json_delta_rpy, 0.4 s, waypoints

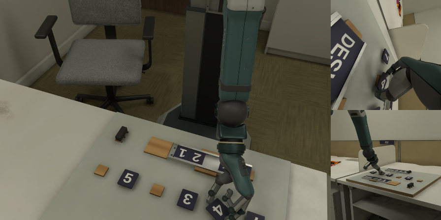R 713 161 37, 50 -36 -79, 58 82 0, 28, tips 15 16 124, 15 74 126, 7 44 66. Camera 1059 136 689, -68 -22 -70, -31 95 0

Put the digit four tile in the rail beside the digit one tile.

{"arm": {"position": {"x": -28.5, "y": -41.6, "z": 21.6}, "rotation": {"roll": 4.0, "pitch": 3.5, "yaw": -7.4}, "grip": 0.14, "thumb": {"thumb_x": 0.1, "thumb_y": 7.0, "thumb_z": -0.9}, "index": {"index_x": 0.7, "index_y": -7.5, "index_z": -1.0}, "middle": {"middle_x": 0.0, "middle_y": 0.0, "middle_z": -1.6}}}
